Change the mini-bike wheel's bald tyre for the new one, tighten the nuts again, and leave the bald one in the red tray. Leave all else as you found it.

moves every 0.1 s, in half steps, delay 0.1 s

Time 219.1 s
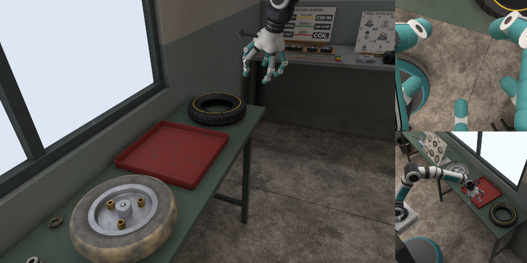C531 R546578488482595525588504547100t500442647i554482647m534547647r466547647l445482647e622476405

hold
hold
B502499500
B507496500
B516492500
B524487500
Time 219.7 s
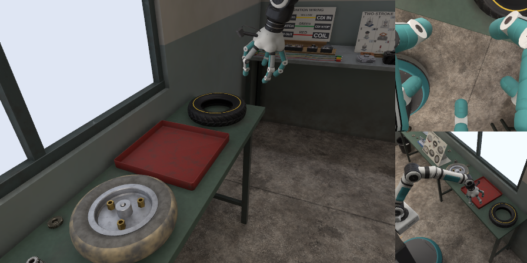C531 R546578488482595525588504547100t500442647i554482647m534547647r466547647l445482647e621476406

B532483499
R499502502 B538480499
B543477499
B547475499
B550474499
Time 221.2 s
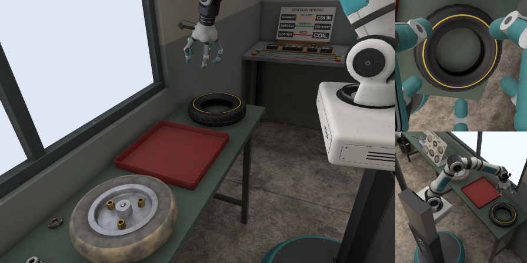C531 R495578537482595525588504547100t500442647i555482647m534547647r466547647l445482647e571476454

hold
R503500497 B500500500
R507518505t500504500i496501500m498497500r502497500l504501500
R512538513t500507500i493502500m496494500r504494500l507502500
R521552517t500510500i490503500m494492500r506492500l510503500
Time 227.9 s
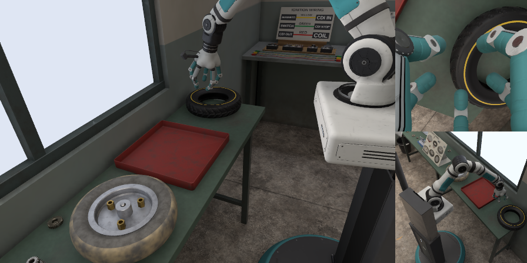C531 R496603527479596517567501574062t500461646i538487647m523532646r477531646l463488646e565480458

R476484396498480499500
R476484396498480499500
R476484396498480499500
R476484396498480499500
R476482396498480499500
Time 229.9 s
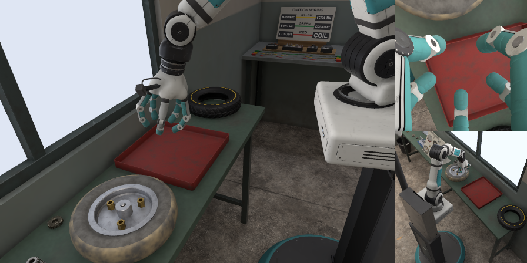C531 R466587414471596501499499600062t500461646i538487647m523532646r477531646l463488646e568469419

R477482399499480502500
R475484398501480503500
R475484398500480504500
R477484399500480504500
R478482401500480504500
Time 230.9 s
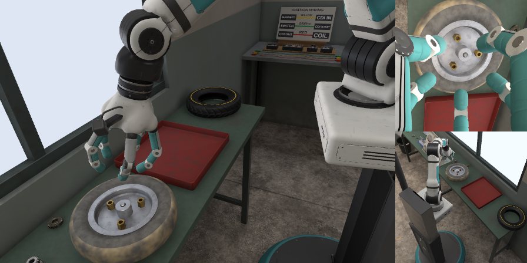C531 R453580362467594492466496594062t500461646i538487647m523532646r477531646l463488646e559476403

hold
hold
hold
hold
hold
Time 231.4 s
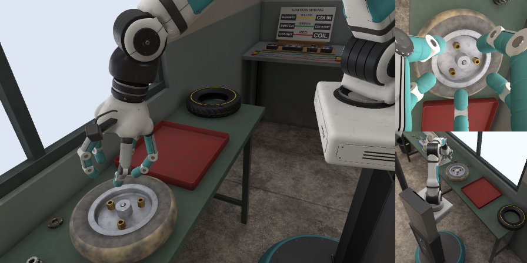C531 R452579358467594491464496593062t500461646i538487647m523532646r477531646l463488646e558477401

R503498503
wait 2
R503496503
hold
R503500503500502500500t500501500i498501500m499499500r501499500l501500500
R497514507496518494500t500504500i495502500m497496500r503497500l504502500
R491530512492534488500t500508500i492503500m495493500r505494500l507503500
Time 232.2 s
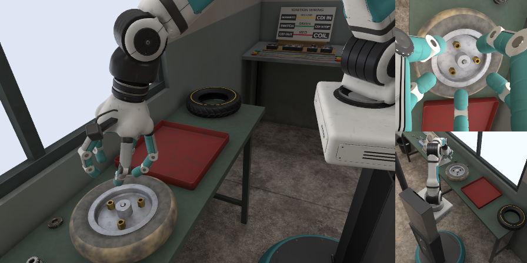C531 R452580359467594492466497594061t500462646i537488647m522531646r477531646l463488646e558476401

R485540516489546485500t500510500i490504500m494491500r506492500l510503500
R483544517489554485500t500511500i489504500m493490500r506491500l511503500
R483546517489556483500t500511500i488504499m493490500r507491500l511503500
R485548518491556484500t500511500i488504499m493490500r507491500l511504500
R485548518493558484500t500511500i488504500m493490500r507490500l511504500
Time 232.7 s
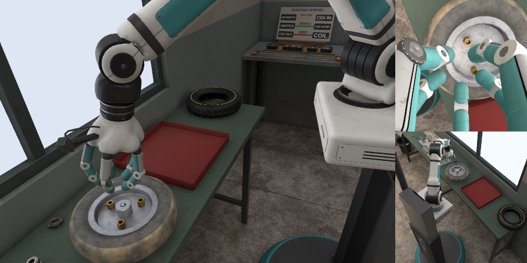C531 R448592363479598495512508599032t500477646i523493647m514519647r486520647l477492647e548484400

R485546518493558484500t500506500i494502500m498497499r504494500l507502500
R485546518495556485500t500510495i486504492m491487492r509488492l514505492
R485546518497556486500t500501501i498500500m499498500r501499500l501500500
R485546518497558486500t500502501i499500501m499498501r501498501l502501501
R485546516499558487500t500501500i498501500m499499500r501498500l502501500
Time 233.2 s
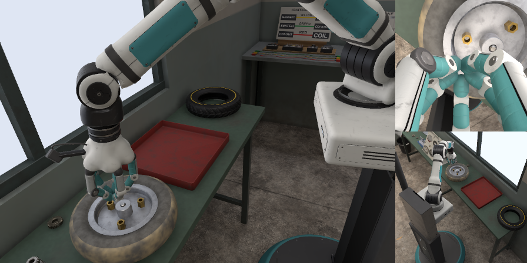C531 R443605367491600498562507579010t500487646i511496645m507510645r493510645l488496645e536495398

R489544511501552487500t500501500i500500501m500500501r499501501l499500501
R495538507502544490500t500501499i499501499m499499499r501499499l501500499
R499522504502526494500t500506497i492503495m495493495r505493495l508503495
R501506503501510498500t500501500i499500500m499499500r500500501l500500501
Rt500502499i497501499m498497499r501498499l502501499
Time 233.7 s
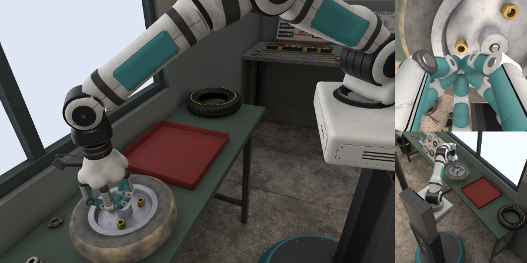C531 R441615369501600501586499550006t500489645i510497645m506509645r494509645l489497645e529507397

hold
R504500501i496501498r502497498l503501498
R504518501t500499500i500499500m500499500r500501500l499500500
R504540501499498502500t500502499i497501498m498497498r502498499l503501499
R504550501
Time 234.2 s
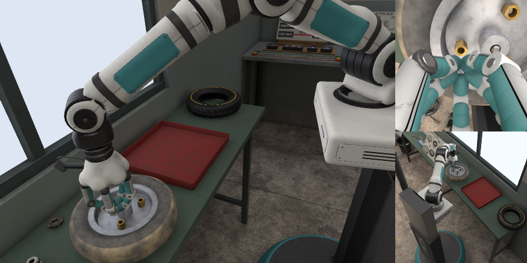C531 R441617369501600500586499550008t500487646i511496646m507509646r493510646l488496646e528508397

R506548502
R506528502
hold
R502496501
hold
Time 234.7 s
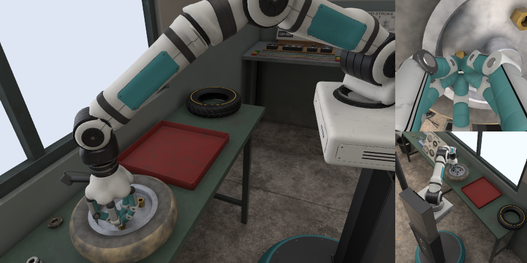C531 R442626370500600500586500551007t500488646i510496646m506509646r493509646l489497646e526512397

R502500501
R502510501
R502520501500492500500
R504516501500456500500
R504512501500416500500t500504498i493502497m496494497r504495497l506502497
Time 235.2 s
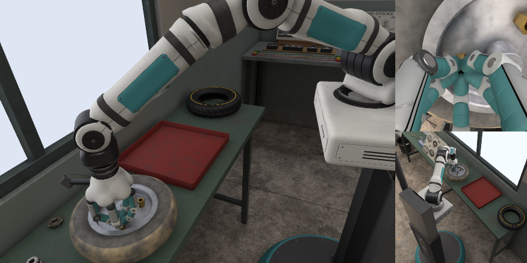C531 R441627369500600500583500556007t500488646i511497645m506509646r493509646l489497646e525513396

R504512501500396500500t500506497i491503495m495492495r505493495l508503495
R503512503500392500500i490503494m494491494r506492494l509503494
R504512501498390499500t500507497i489503494m494490494r507491494l510503494
R504512501499390497500t500507496i488504493m493489493r508491493l512504493
R504512501501392498500t500508495i487504492m493488492r508490492l513504492
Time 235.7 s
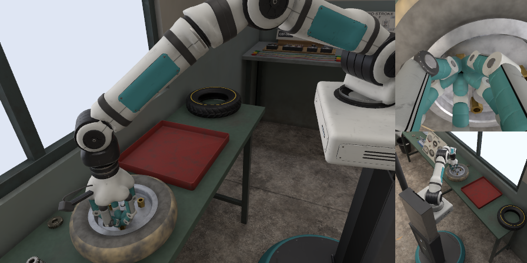C531 R441627369500600499503501600005t500490645i510497645m505509645r493509645l489496645e525513396

R504512501500392500500t500508495i486504491m492487491r509489491l514505491
R504512501500390500500t500509494i485505490m492487490r510488490l515505490
R504514501500390500500i484505490m491486490l516506490
R504514501500392500500r511487490
R504514501501392498500t500510494i483506489m490485489r511487489l517506489
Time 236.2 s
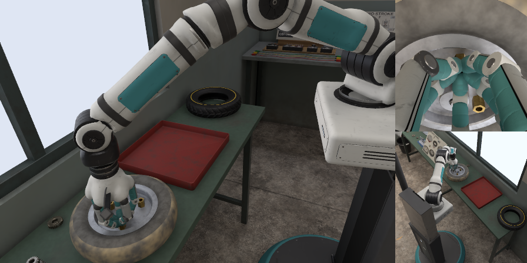C531 R441627369500600500418500557005t500490645i510497645m505509645r492508645l489496645e525513396

R503514503501390498500t500511493i482506488m490484488r512486488l518507488
R503514503500390500500
R503514503500392500500m490485488
R503514503500392500500
R503514503500390500500
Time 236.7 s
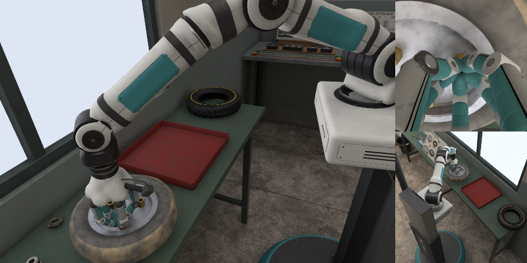C531 R441627369500600500407500463004t500490645i510496645m505509645r493508645l489495645e525513396

R503514503500390500500
R503514503500390500500
R501514503500392500500t500510494r511487489
R501514503500392500500l517507489
R501514503502390501500
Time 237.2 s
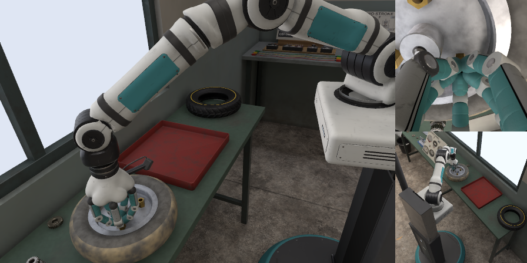C531 R442627369500600500481500402004t500490645i510496646m505509645r493508645l489495645e525513396

R501514503502390501500
R501514503500392500500
R501514503500394500500i483506489m490486489
R501504503500426500500
R502490501
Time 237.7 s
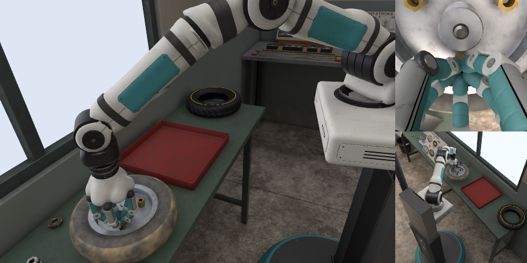C531 R442627369500600501570501428004t500490645i510497646m505509645r493508645l489496645e525513396

R502486501499528502500l516506489
R502486501499578502500t500509494i484505489m491486489r510488490l516506490
R501488503499602502500m491487490l515505491
R503496503500608500500t500497502i502499501m502502502r499502502l498499502
R504498501500608500500i502499502
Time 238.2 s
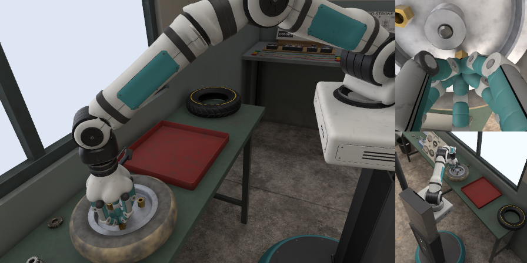C531 R441625370500600500526500403002t500491644i509497645m505507645r494507644l490497645e526512396

R502498501500608500500r499502502
R502498501500606500500
R504498501500606500500
R504498501500608500500
R504498501500608500500
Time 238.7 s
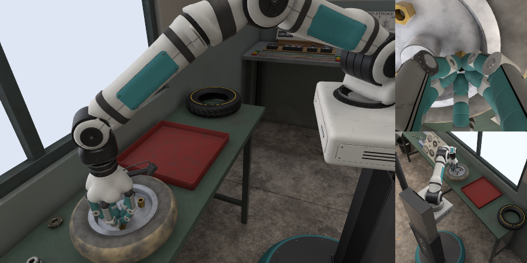C531 R442626369501600500433501425009t500488647i512496647m507510647r492510647l488496647e526512396

R501498503500608500500
R501496503500608500500
R502498501499608502500
R504498501499608502500
R504498501500606500500
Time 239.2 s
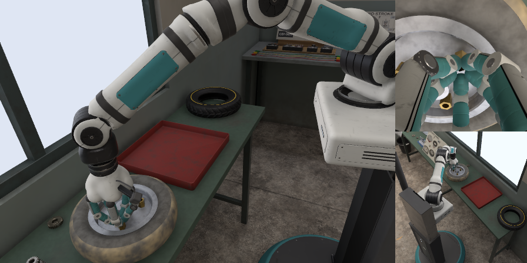C531 R441626369500600500401500516009t500488647i512496647m507510647r492510647l488496647e526512397

R504496501500606500500
R502498501500608500500
R502498501500608500500
R503498503500608500500
R503496503500608500500
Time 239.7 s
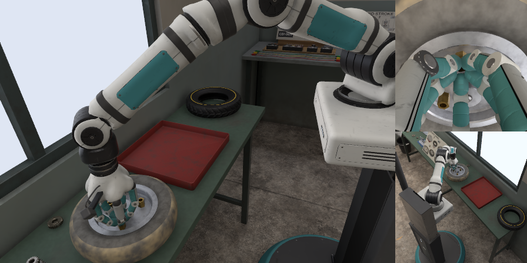C531 R442626369500600500459500591009t500488647i512496647m507510647r492510647l488496647e526512397

R502496501500608500500
R502498501500606500500
R502498501502606501500
R504498501502608501500
R504498501499608502500
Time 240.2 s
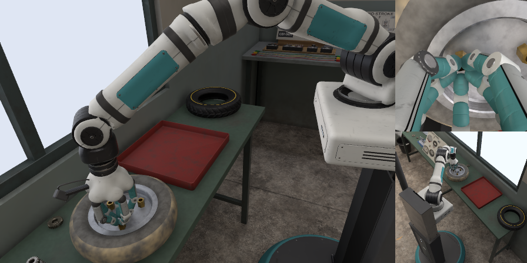C531 R441625370500600500554500584009t500488647i512496647m507510647r492510647l488496647e526512397

R502498501499580502500
R502498501500538500500
R504498501
hold
hold
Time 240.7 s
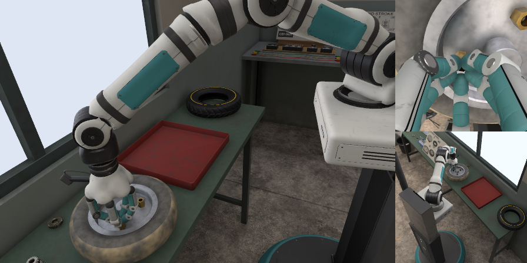C531 R441626369500600500586500550009t500488647i512496647m507510647r492510647l488496647e526512397

R504504501
R502514501
R502514501500472500500
R502506501500428500500
R502506501500400500500
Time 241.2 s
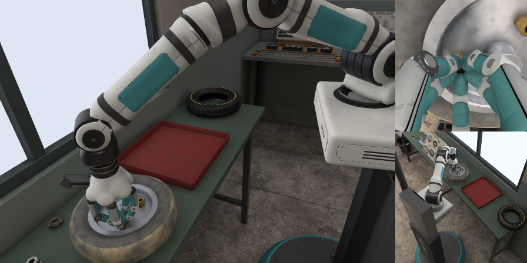C531 R441627370500600500578500563009t500488647i512496647m507510647r492510647l488496647e526512396

R504506501500392500500i499500499
R504506501500392500500r502500499
R504506501498392499500m501499500l501501500
R504506501498390499500
R504506501500390500500
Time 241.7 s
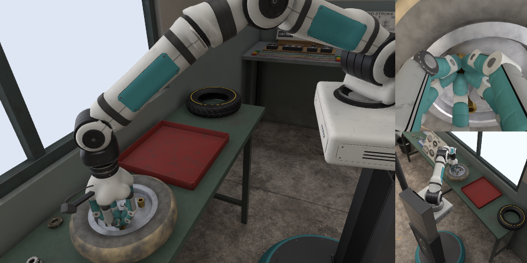C531 R441627370500600500492500600008t500488647i512496647m506510646r492510647l488496647e526513397

R504506501500392500500m502499500l502501499
R504506501501392498500r503500500
R504506501501392498500l502502499
R504506501500390500500
R504506501498390499500l502502499
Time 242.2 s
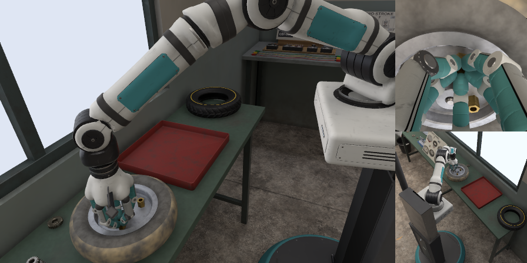C531 R441627369500600500412500548008t500488647i512496647m507510646r493510647l488496647e525513396

R504506501501392498500i498500499
R504506501500392500500
R504506501500390500500
R504506501500390500500
R504506501501392498500
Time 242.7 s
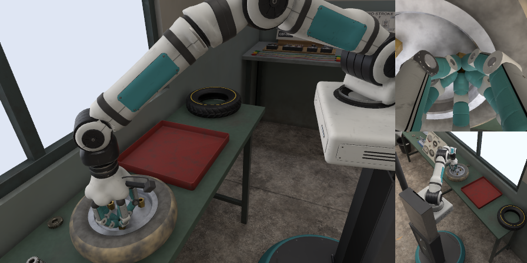C531 R441627369500600500412500452008t500488647i512496647m508510646r493510647l488496647e526513397

R504506501501392498500i497501499l502502498
R504508501500390500500r502500499
R504508501500390500500
R504508501500392500500l502502499
R504508501500392500500i496501499m500499500l501501500
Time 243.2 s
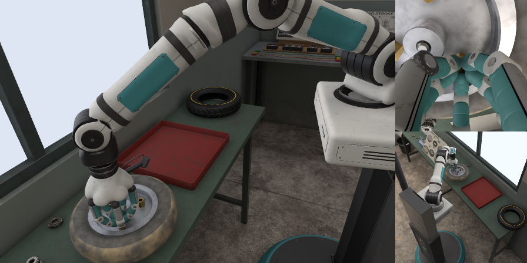C531 R441627369500600500492500400008t500488647i512496647m508510646r493510646l488496646e525513396

R503508503500390500500
R503508503500390500500l501500500
R504508501500392500500m500498500r502500500
R504508501500392500500
R504508501500390500500
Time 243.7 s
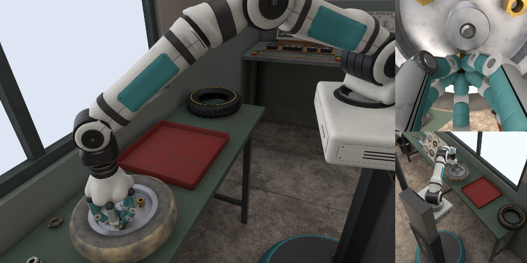C531 R441627369500600500579500439009t500488646i512497647m507510647r493510647l488496647e525513396

R504508501500390500500m500498500
R504506501500404500500
R503496503499444502500i496500498
R501488503499494502500r502499499
R502488501500550500500m499498499r501499499
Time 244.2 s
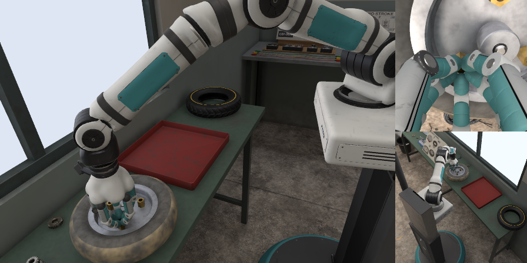C531 R442626370500600501600500508009t500488647i511496647m508510647r493510647l488496647e526512396

R504492501500588500500i499500500m499499499r500499500l501500500
R504496501499604502500i501500500m499500499
R502496501499608502500
R502498501500608500500
R504498501500606500500r500500499
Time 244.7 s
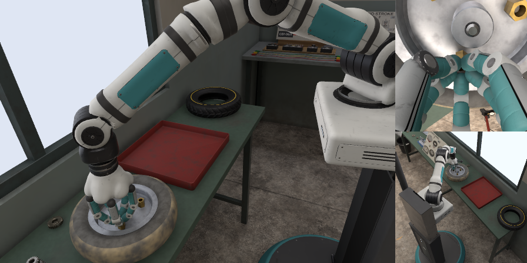C531 R441625369500600500572501431009t500488647i512496647m508510647r493510647l488496647e526511397

R504498501500606500500i499500500
R502496501500608500500
R501498503500608500500
R501498503500608500500
R504498501500608500500
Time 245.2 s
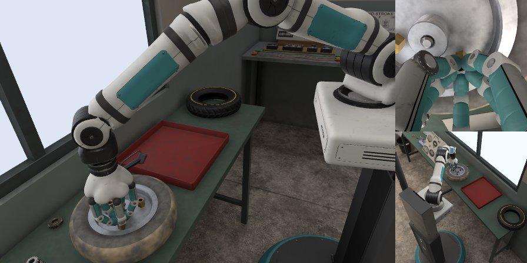C531 R441625369500600500482501402009t500488647i512496647m507510647r493510647l488496647e526512396

R504498501500606500500
R502496501500606500500
R502496501500608500500
R502498501499608502500
R503498503499608502500
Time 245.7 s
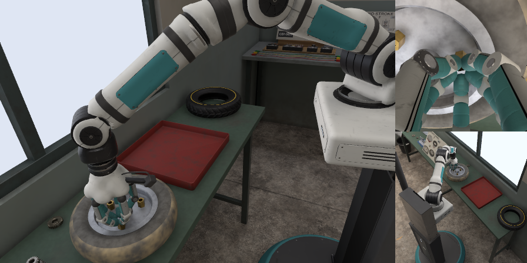C531 R441625369501600500408501462009t500488647i512496647m507510647r493510647l488496647e526512397

R503498503500606500500
R504498501500606500500
R502498501500608500500
R502496501500608500500
R504498501500608500500
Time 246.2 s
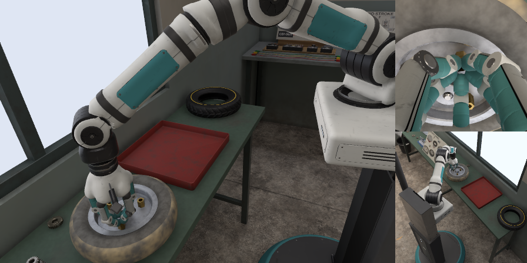C531 R441625369500600500417500556009t500488647i512496647m507510647r493510647l488496647e526511397

R504498501500606500500
R502498501500606500500
R501498503500608500500
R502498501500608500500
R504496501501608503500
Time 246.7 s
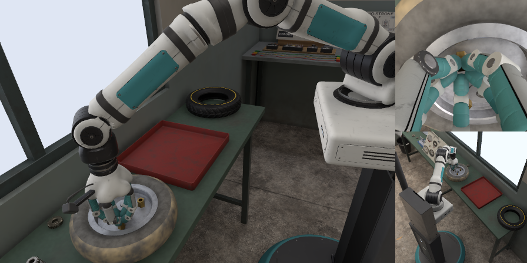C531 R441625370501600500502500600009t500488647i512496647m507510647r493510647l488496647e526512397

R504496501501606503500
R502496501500606500500
R502498501500604500500
R504500501500572500500
R504498501500530500500
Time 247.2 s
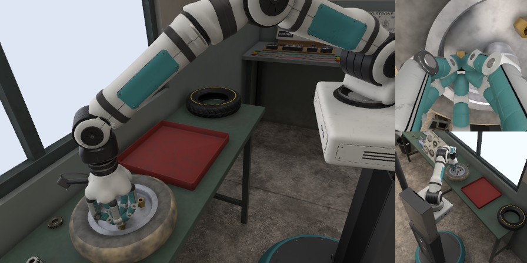C531 R441625369500600500583500556009t500488647i512496647m507510647r493510647l488496647e526511397

hold
hold
R502508501
R502516501500494500500
R502512501500456500500
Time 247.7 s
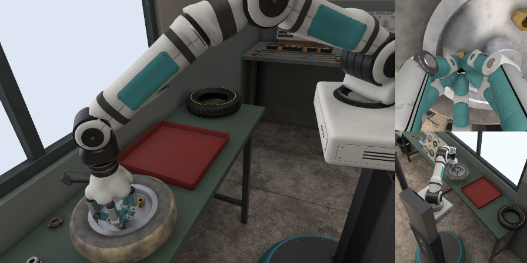C531 R442627369500600500586500551009t500488647i512496647m507510647r493510647l488496647e526512396

R504506501500416500500
R504506501500396500500r501499500l501500499
R504506501500392500500m500498500
R504506501498390499500
R504506501498390499500
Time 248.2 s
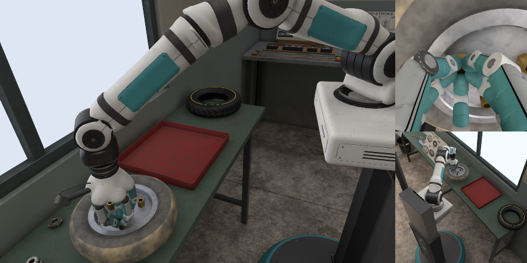C531 R441627369500600500524500597009t500488646i512497647m507511647r492510647l488496647e526512396

R504506501500392500500r502498499
R504506501500392500500i499498499m501498499
R504506501500390500500l502501499
R504506501500390500500m501498499
R504506501500390500500
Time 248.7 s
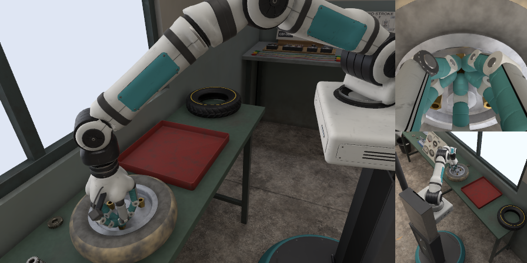C531 R441627369500600500431500573009t500488647i512496646m507510647r492510647l488495647e526512397

R504506501501392498500l502502499
R504506501501392498500i498499500r502499499
R504506501500390500500
R504506501500390500500
R504506501500392500500r502499499
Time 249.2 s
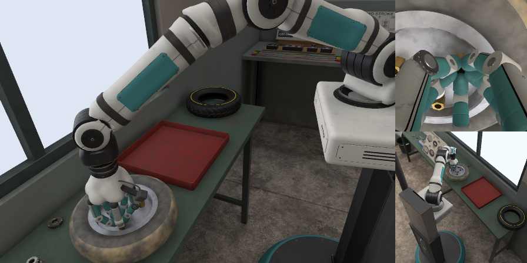C531 R441627369500600500402500482008t500488647i512496647m507510647r493509647l488496647e526513396

R504506501500392500500l503502499
R504506501500390500500
R504506501500390500500t500501500
R504508501500390500500
R504508501500392500500l503502499
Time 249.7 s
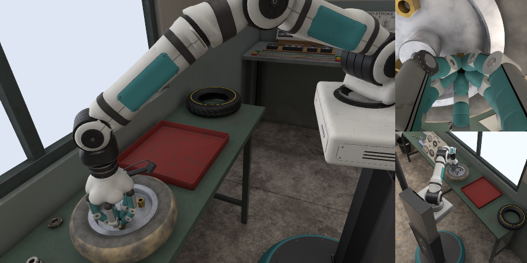C531 R441626369500600500461500408008t500488647i512496647m508510647r493510647l488496647e526513396

R504508501500392500500i497500500
R504508501500390500500m499498500
R504508501500390500500
R504508501500392500500i497500499m499498499
R504508501500392500500r500499500
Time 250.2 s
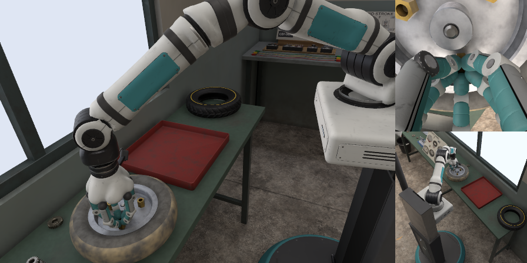C531 R441626369500600500556500417008t500488647i512496647m508510647r493510647l489496647e526513396

R502508501500390500500r500499500
R502508501500390500500m499498499r500499500
R504508501500392500500r500499500
R504502501500418500500i497498498l502501498
R504492501498460499500m499497498
